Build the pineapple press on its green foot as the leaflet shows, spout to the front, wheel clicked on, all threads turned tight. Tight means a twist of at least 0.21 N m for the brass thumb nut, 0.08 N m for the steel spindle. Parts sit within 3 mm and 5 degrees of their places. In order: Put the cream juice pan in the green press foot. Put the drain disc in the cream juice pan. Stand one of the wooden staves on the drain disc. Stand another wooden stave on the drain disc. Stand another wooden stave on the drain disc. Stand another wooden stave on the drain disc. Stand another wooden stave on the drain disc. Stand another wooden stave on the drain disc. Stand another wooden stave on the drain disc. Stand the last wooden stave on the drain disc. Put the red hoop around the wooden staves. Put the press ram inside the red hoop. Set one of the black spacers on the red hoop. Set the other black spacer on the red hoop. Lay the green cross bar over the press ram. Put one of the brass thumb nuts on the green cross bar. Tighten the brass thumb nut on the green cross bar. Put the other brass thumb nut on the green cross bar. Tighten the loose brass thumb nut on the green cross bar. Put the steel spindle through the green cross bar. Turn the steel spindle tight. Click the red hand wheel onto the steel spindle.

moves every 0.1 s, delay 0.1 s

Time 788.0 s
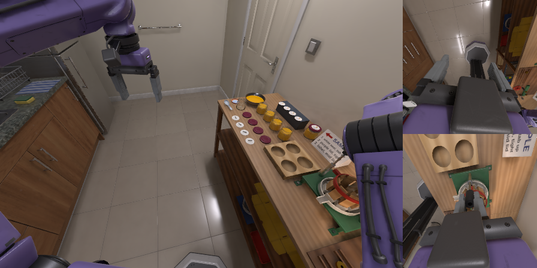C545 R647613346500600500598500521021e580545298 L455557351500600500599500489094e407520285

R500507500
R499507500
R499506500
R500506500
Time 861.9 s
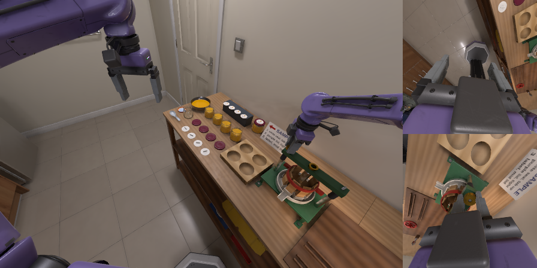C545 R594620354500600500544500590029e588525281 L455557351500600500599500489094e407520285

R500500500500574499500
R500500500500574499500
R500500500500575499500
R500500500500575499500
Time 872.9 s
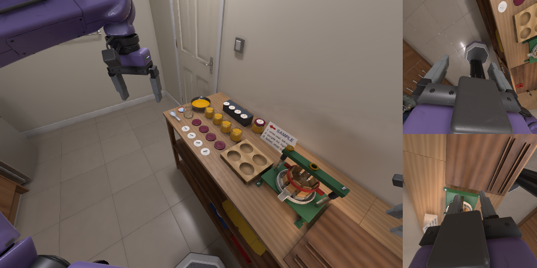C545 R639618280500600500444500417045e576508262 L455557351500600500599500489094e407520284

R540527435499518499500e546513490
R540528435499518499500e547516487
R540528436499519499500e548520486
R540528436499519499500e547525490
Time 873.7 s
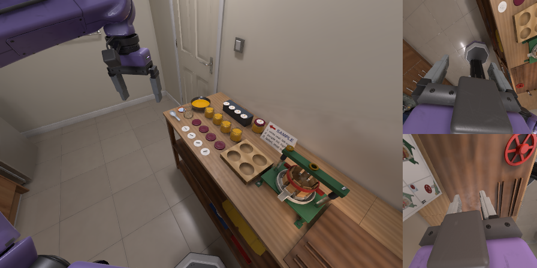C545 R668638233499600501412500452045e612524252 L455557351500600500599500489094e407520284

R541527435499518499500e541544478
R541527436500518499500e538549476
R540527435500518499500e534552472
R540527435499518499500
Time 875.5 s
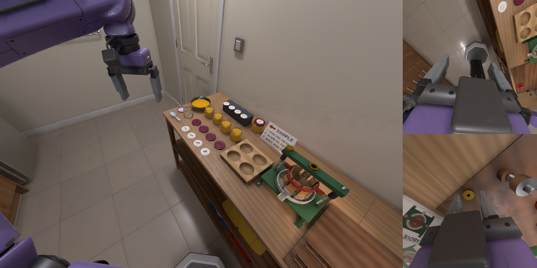C545 R696665187500600500400500494045e634570227 L455557351500600500599500489094e407520285

R504520503
R502519502
R501513501
hold
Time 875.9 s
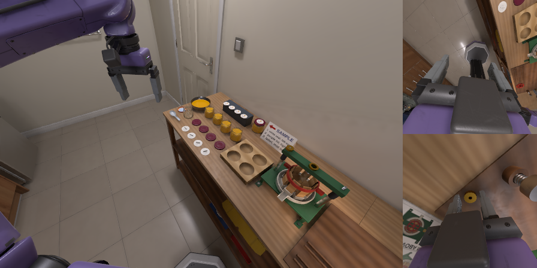C545 R697670188500600500400500494045e633574224 L455557351500600500599500489094e407520285

hold
R500499500500500500460
R500500500500500500460
R500500499500500500460
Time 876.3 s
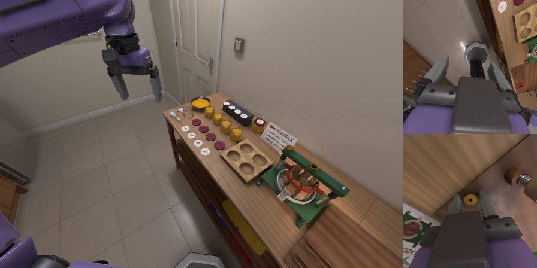C545 R698671188500600500400500494030e634576224 L455557351500600500599500489094e407520285

R500500499500500500490
R500500499500500500490
R500500500500500500490
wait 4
R499491501
R497481504500498500500
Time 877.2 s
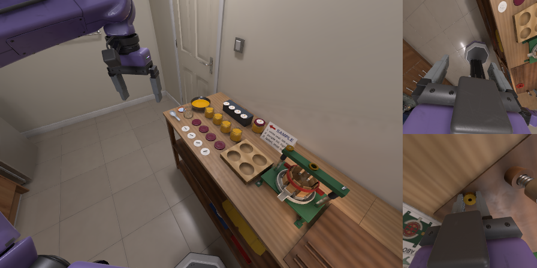C545 R698671188500600500400500494029e633576224 L455557351500600500599500489094e407520285

R492468514500488500500
R484461525500475500500
R476461538500460500500
R471466547500450500500
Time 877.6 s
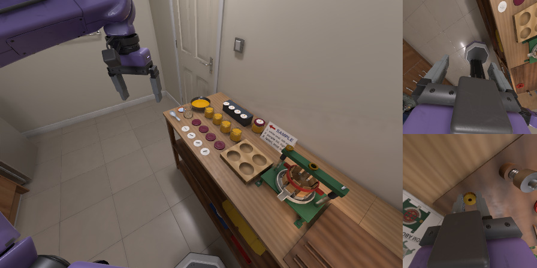C545 R694661193501600500403501476029e632560234 L455557351500600500599500489094e407520285

R468471552500444501500
R467473553500442501500
R467473553500441501500
R467472553500441501500
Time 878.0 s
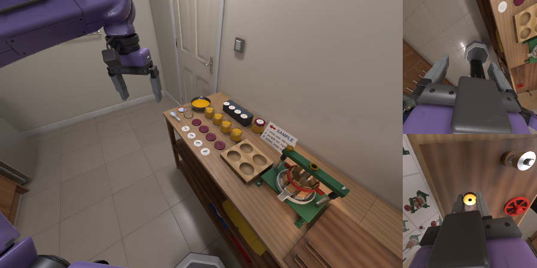C545 R684651211501600500437501422029e625541245 L455557351500600500599500489094e407520284

R467472553500441501500e469459524
R467472553500441501500e467462521
R468473553500442501500e465465517
R468473553500442501500e463466513
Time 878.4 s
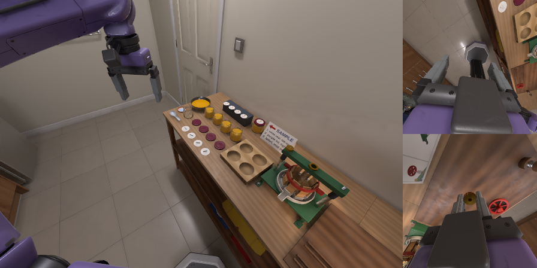C545 R674642227501600500494500400029e617530251 L455557351500600500599500489094e407520285

R468473553500441500500e461470516
R468472553500441500500e461472514
R468472553500441500500e460476514
R467472553500442501500e460479511
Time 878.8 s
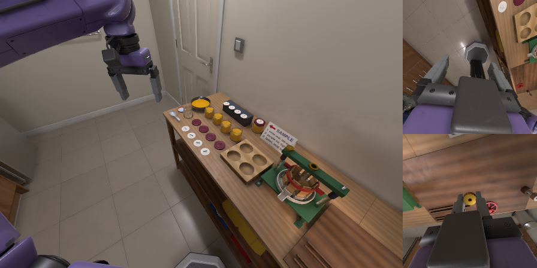C545 R663633245501600500560499420029e603519256 L455557351500600500599500489094e407520285

R467473552500442501500e459482512
R468473553500441501500e460484509
R468473553500441500500e459487510
R468472553500441500500e461489507
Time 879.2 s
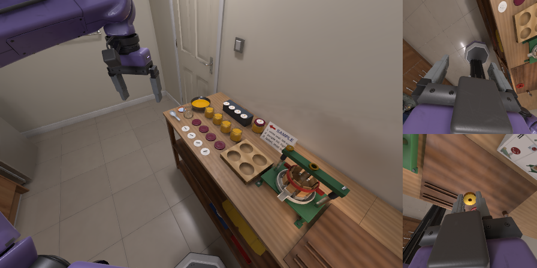C545 R652623263501600500597499477029e589512260 L455557351500600500599500489094e407520285

R467472553500442500500e462491507
R468472553500441501500e466492502
R468473553500441501500e468495503
R468473553500441501500e473496499
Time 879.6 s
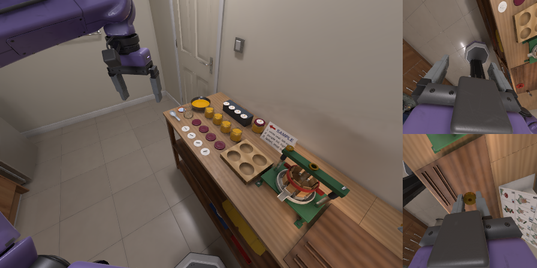C545 R641614281501600500589499545029e576509263 L455557351500600500599500489094e407520284

R468473553500442500500e474497501
R469474551501445500500e482497498
R472481546501453500500e490498498
R477489539501463501500e498499499
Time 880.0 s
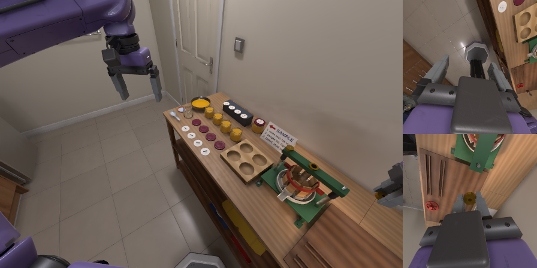C545 R629605299501600500539500592029e566507263 L455557351500600500599500489094e407520285

R485501526500477501500
R492509515
R497511506
hold
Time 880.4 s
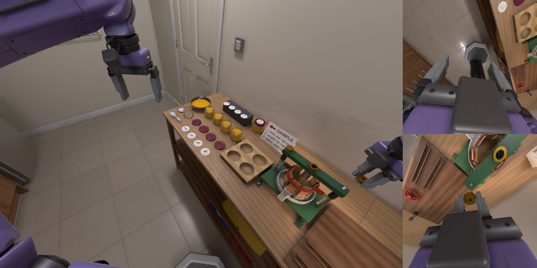C545 R623604309500600500506500600029e566508264 L455557351500600500599500489094e407520284

hold
hold
hold
hold
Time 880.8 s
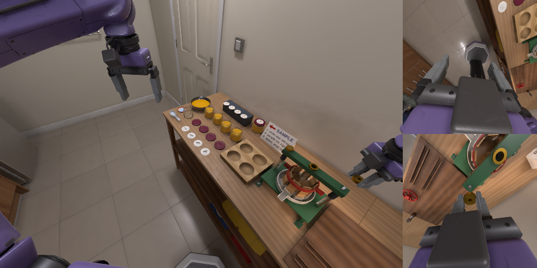C545 R623605310500600500506500600029e566508265 L455557351500600500599500489094e407520285

hold
hold
hold
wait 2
R500501500500491500500
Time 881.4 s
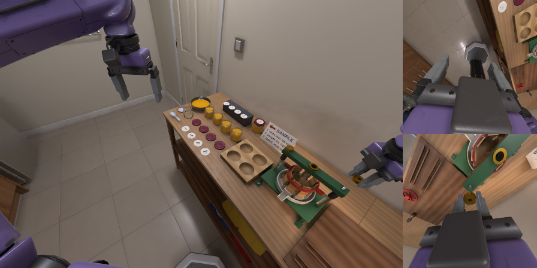C545 R623605310500600500506500600029e566508265 L455557351500600500599500489094e407520285

R500503501500480500500
R499505501500464500500
R500508501500455500500e518498489
R499513501501457500500e519500492
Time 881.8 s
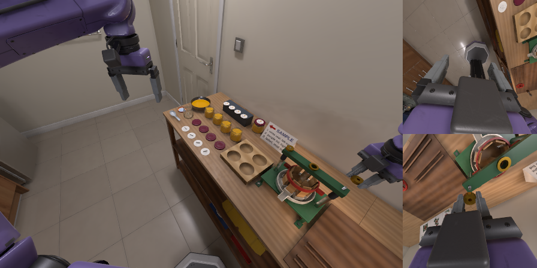C545 R623607310500600500479500598029e569507263 L455557351500600500599500489094e407520284

R500519500501466500500
R499521500501480500500
R500520500
R500513500
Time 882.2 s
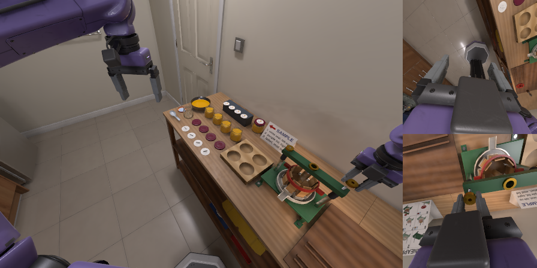C545 R623614311500600501443499582029e576508262 L455557351500600500599500489094e407520285

R500506500
hold
hold
R500500500
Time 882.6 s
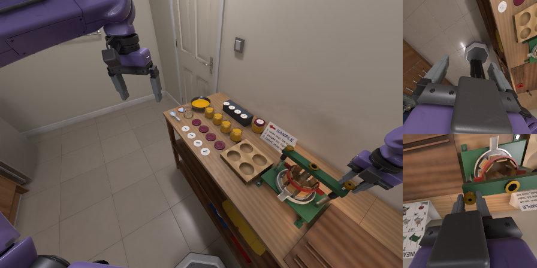C545 R623615311500600501443499582029e577509262 L455557351500600500599500489094e407520284

R500502500499500499500
R500504500
R500505500
R499505499
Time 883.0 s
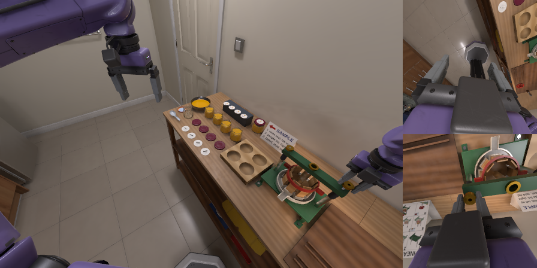C545 R623616311501600500443501582029e577509263 L455557351500600500599500489094e407520284

R499505499
R500505499
R500505500
R500505500
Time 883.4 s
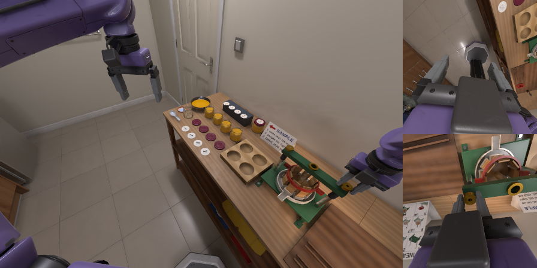C545 R623618310501600500443501582029e577509264 L455557351500600500599500489094e407520285

hold
R499502500
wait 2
R500500500
hold
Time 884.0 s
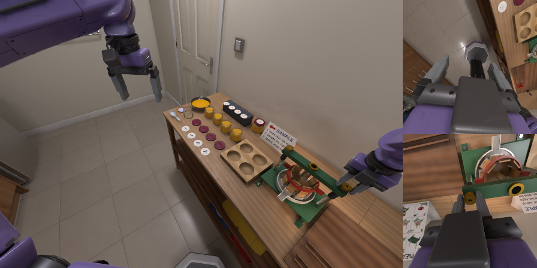C545 R623619310501600500443501582029e578510264 L455557351500600500599500489094e407520285

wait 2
R500501500500525500506
R499502500500550500500
R499502499500569500500e473507524
R499502499500574500500
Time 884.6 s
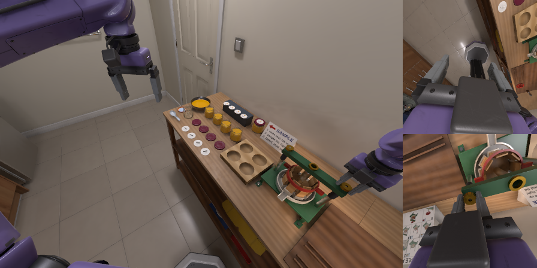C545 R623619311500600500464500593029e576510266 L455557351500600500599500489094e407520285

R499502499500575500500
R499502499500575500500e474513523
R499502499499575500500
R499502499499575500500
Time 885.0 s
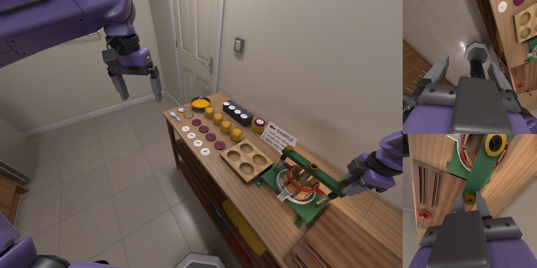C545 R623619310500600500559500581029e564514276 L455557351500600500599500489094e407520285

R499502499499575500500e479515519
R499502499500575500500
R499502499500575500500
R499502500500575500500
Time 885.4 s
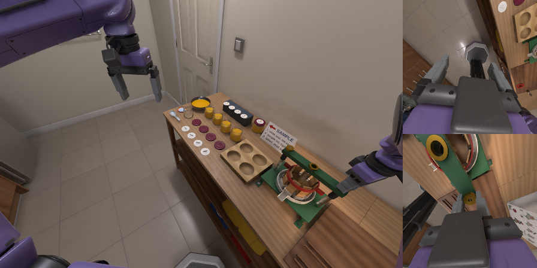C545 R623619310500600500599500515029e559518280 L455557351500600500599500489094e407520285

R499502500499575500500e493507508
R499502500499575500500e498502503
R499502500500575500500e500500501
R499502500500575500500e499501501
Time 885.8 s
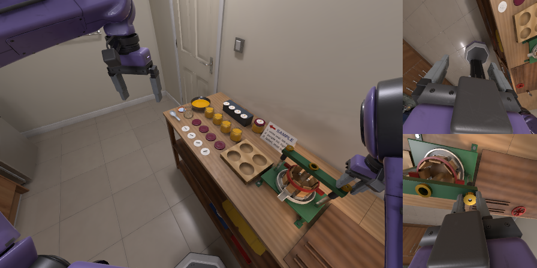C545 R623619310500600500573500432029e556520283 L455557351500600500599500489094e407520285

R499502500500575500500e500500500
R499502500500575500500
R499502500500575500500e501500500
R499502500500575500500e500501501
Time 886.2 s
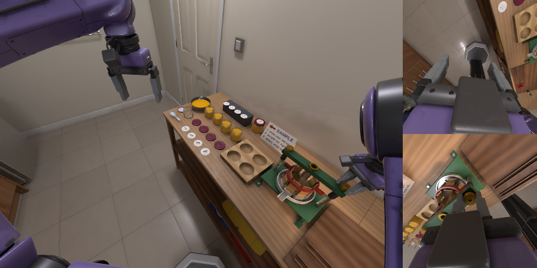C545 R622619310500600500492500400029e556520283 L455557351500600500599500489094e407520285

R499502500500575500500e501500500
R499502500500575500500e501500500
R499502500500575500500
R499502500500567500500e503498498
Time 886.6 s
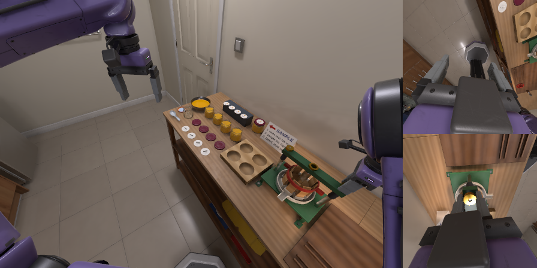C545 R622619311500600500417500444029e556521283 L455557351500600500599500489094e407520285

R499502500500525500500
R499502500500477500510
R499502500500441500509
R498502500500428501500
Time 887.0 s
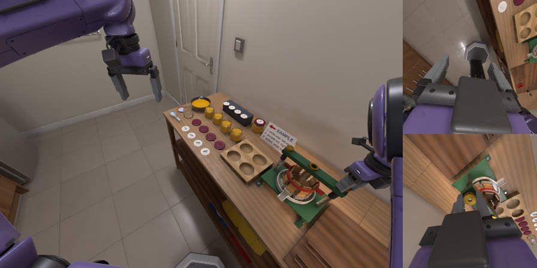C545 R622619310500600499404500472039e559518280 L455557351500600500599500489094e407520285

R499500500500426501500
R500500499500426500500
R500499499500426500500
R500500499500426500500
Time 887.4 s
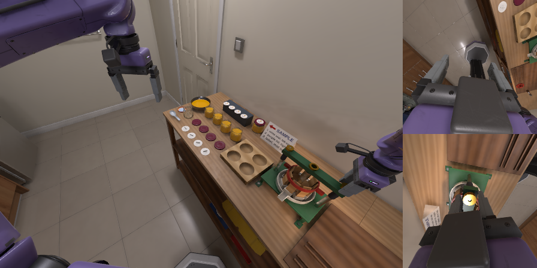C545 R622620310500600500461500408038e567513274 L455557351500600500599500489094e407520284

R500500499500426500500
R500500499500426500500
R500500499499426500500
R500500500499426500500
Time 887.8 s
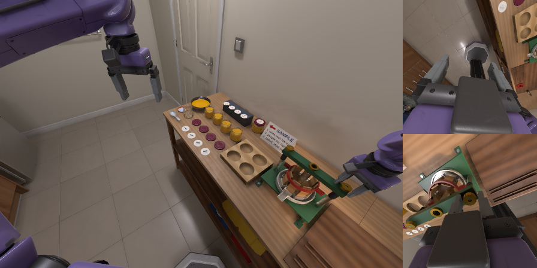C545 R622620310501600500548500412038e576510265 L455557351500600500599500489094e407520284

R500500500499426501500
R501499500500426501500
R501500500500426501500
R501500500500426500500
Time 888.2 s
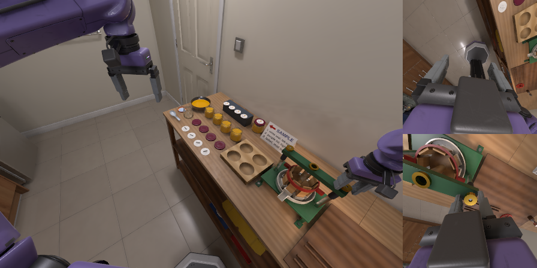C545 R622620310500600499596500472038e585510259 L455557351500600500599500489094e407520284

R500500500500426500500
R501500500500426500500e525507481
R500500500500426500500e515505489
R500500501500426500500e506502496
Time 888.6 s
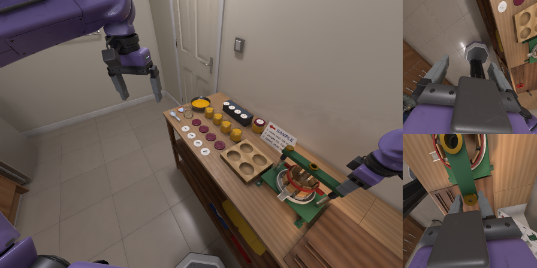C545 R622620310500600500582500558038e596512250 L455557351500600500599500489094e407520285

R500500501500426500500e503501498
R500500501500426500500e503501498
R500500500500426500500e503501498
R499500499500430500500e501500498
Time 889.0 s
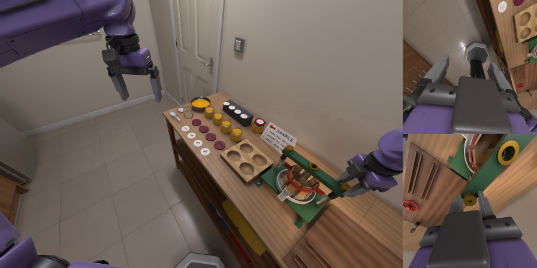C545 R623620310500600500506500600038e598513249 L455557351500600500599500489094e407520284

R499500499500450500500
Re499500500
R500499500
R500499500500499500500
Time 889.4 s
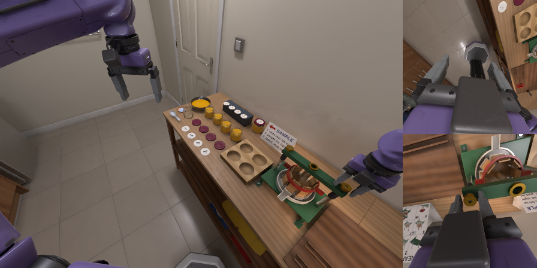C545 R622620310500600500444500583038e599513248 L455557351500600500599500489094e407520285

hold
R500500500
R500500500500504500488
R500500500500525500500
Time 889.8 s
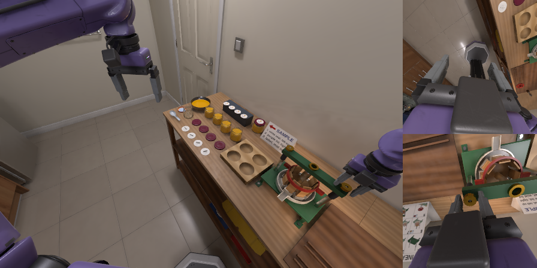C545 R622620310500600500444500583029e598513249 L455557351500600500599500489094e407520285

R500500500500549500500
R500500500500567500500
R500500500500573499496
R500500500500575499500
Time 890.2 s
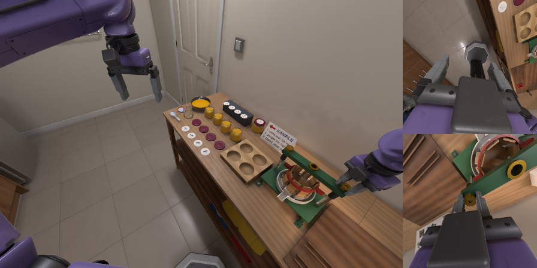C545 R622620310500600500508500600029e590510255 L455557351500600500599500489094e407520284

R500500499500574499500e464498529
R500500499500574500500
R500500499500574500500
R500500499499574500500
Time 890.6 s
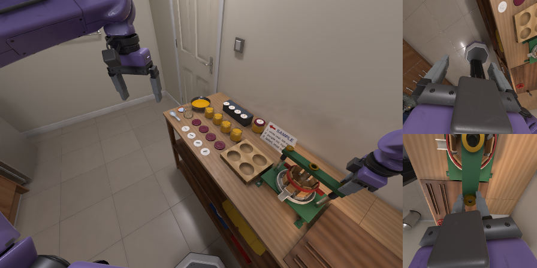C545 R622620310500600500583500556029e578510264 L455557351500600500599500489094e407520284

R500500499499574499500
R499500499499574499500e469510525
R499500499500574499500
R499500499500574500500
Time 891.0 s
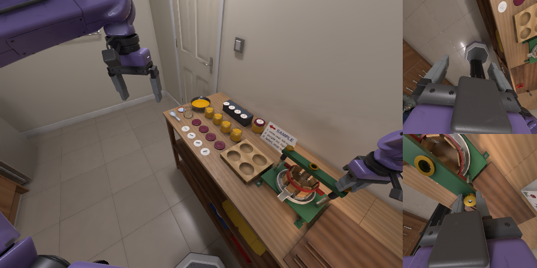C545 R622620310500600500595500470029e568513272 L455557351500600500599500489094e407520284

R499500499500574500500e476513521
R499500499500574500500
R498500499500574500500
R498500499500574500500
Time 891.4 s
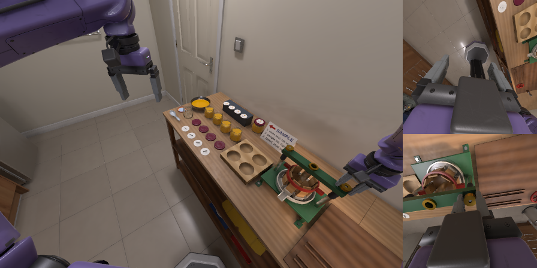C545 R623620310500600500536500407029e560517279 L455557351500600500599500489094e407520284

R498500499500574500500e483514515
R498500499500574500500e489510510
R498500500500574500500
R498500500500574500500e499501501
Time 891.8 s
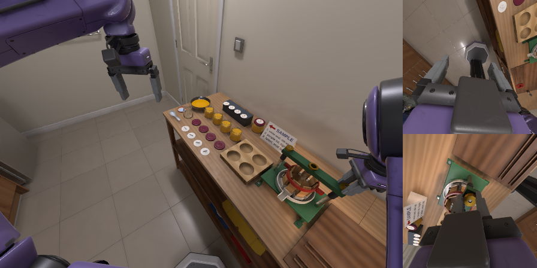C545 R622620310500600500459500409029e556520283 L455557351500600500599500489094e407520284

R498500500500574500500e499500501
R498500500500575500500e501498499
R499500500500566500500e502497498
R499500500500525500500e509492491
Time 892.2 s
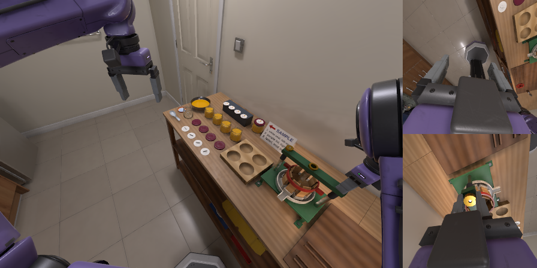C545 R622620310500600500401500484029e556521283 L455557351500600500599500489094e407520285

R499500501500476500510
R499500501500441500500
R500499500500427500500
R500500499500425500500
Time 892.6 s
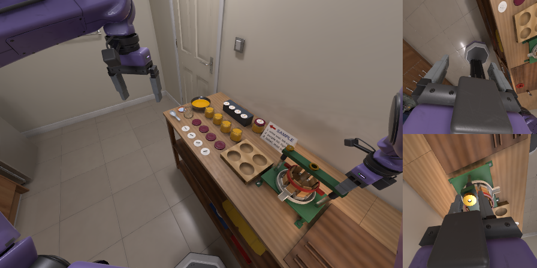C545 R622620310500600500418500443039e562516278 L455557351500600500599500489094e407520284

R500500499499425500500
R500500500499426500500
R500499500500426501500
R500499500500426501500
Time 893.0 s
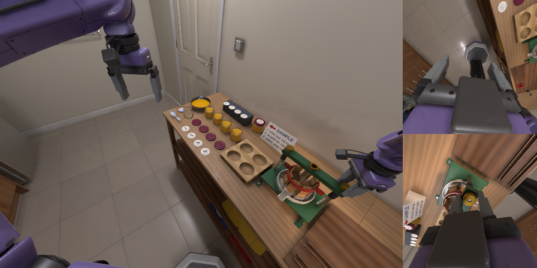C545 R622620310501600499483499401039e567513273 L455557351500600500599500489094e407520285

R500499500500426501500
R500500500500426500500
R500500500500426500500
R500500500500426500500
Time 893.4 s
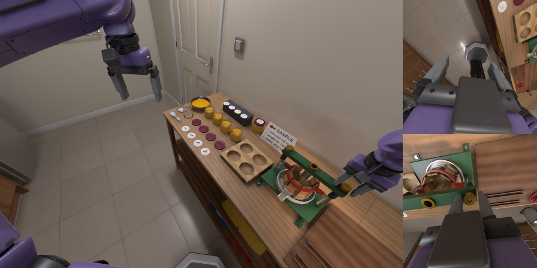C545 R622620310500600500566500425039e577510265 L455557351500600500599500489094e407520285

R500499500500426500500
R500499500500426500500
R500499500499426500500
R500500500499426500500
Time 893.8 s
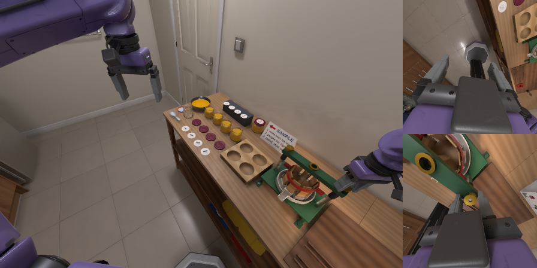C545 R622619310500600500599500517039e591510254 L455557351500600500599500489094e407520285

R500500500500426500500e523507483
R500500500500426500500e512504491
R500499500500426500500e503501497
R499499500500426500500e502501499
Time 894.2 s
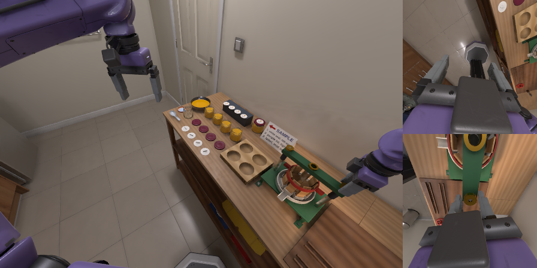C545 R622619310500600500558500582039e597512249 L455557351500600500599500489094e407520285

R500499500500426500500e503501498
R500500500500426500500e501500500
R500500500500430500500e500500501
R500500500500451500500
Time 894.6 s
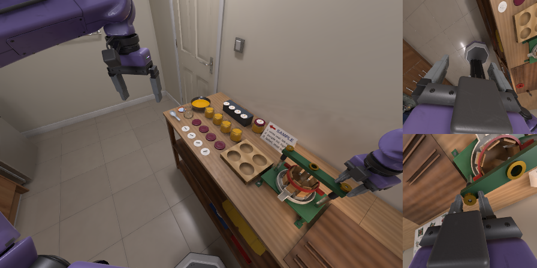C545 R622619310500600500463500593039e598513249 L455557351500600500599500489094e407520285

R500500500500475500500
hold
hold
R500499499500500500500
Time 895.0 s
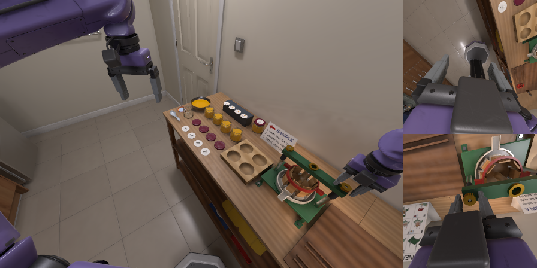C545 R622619310500600500443500582039e599513248 L455557351500600500599500489094e407520285

hold
hold
R500500500500525500487e485495512
R500500500500550500500
R500500500500569500500
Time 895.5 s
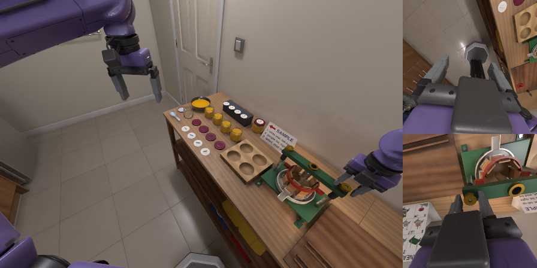C545 R622619310500600500455500590029e594511251 L455557351500600500599500489094e407520285

R500500500500574500500
R500500500500574500500
R500500500499574499500
R500500499499574499500e465501529
